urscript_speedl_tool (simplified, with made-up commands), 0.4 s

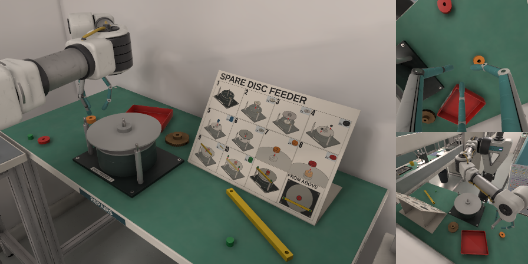R -372 546 1085, -1 100 -2, 21 2 98, 51, tips 0 -31 200, 28 16 199, -28 16 199. Base. Camera 627, 0 51 86, 100 0 0

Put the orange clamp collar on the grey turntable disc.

speedl(in_tool([0.076, 0.067, 0.059, 0.00, 0.00, 0.11]), a=5)
rq_move(180)
set_thumb([0.000, 0.000, 0.000])
set_index([0.000, 0.000, 0.000])
set_middle([0.000, 0.000, 0.000])
set_base([0.000, 0.000, 0.000])
